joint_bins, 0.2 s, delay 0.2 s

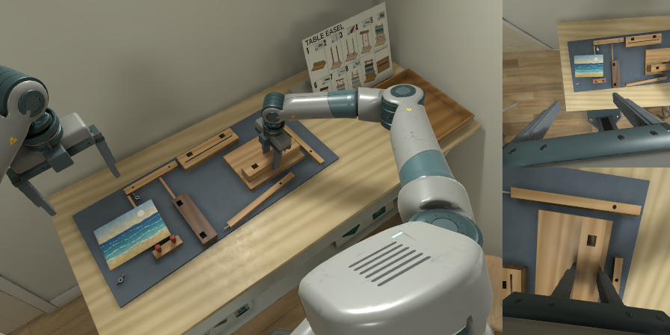R joints 71 51 -89 90 -102 76 -46, 620 -366 45, 0 0 -100, -100 6 0, 44. L joints 98 31 -68 94 -81 115 -114, 608 171 437, 0 0 -100, 0 -100 0, 128. Torso joints 774. Base. Camera 97 144 1061, 44 -36 -82, -63 -77 -1

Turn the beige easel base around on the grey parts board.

131 130 129 132 130 132 129 67 128 128 128 129 128 128 128 255 128 128 128 128
